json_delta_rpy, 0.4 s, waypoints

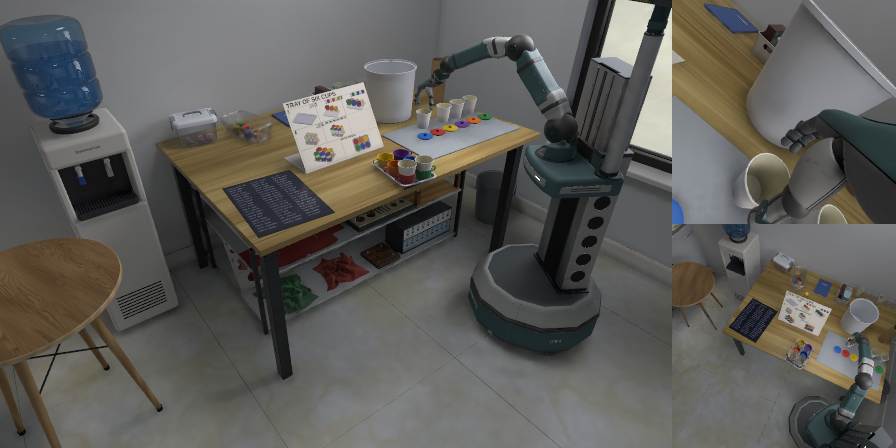R 466 -542 877, 3 3 -100, 54 -84 -1, 83, tips 15 -2 124, 22 96 126, 4 96 125. Base. Camera 919 1622 1678, 0 -83 -56, -100 3 -4

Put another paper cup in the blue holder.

{"arm": {"position": {"x": -3.1, "y": -8.5, "z": -4.2}, "rotation": {"roll": -0.5, "pitch": -0.1, "yaw": -0.3}, "thumb": {"thumb_x": 0.2, "thumb_y": -0.1, "thumb_z": 0.0}, "index": {"index_x": -0.1, "index_y": -0.8, "index_z": 0.0}, "middle": {"middle_x": 0.0, "middle_y": -0.4, "middle_z": 0.0}}}
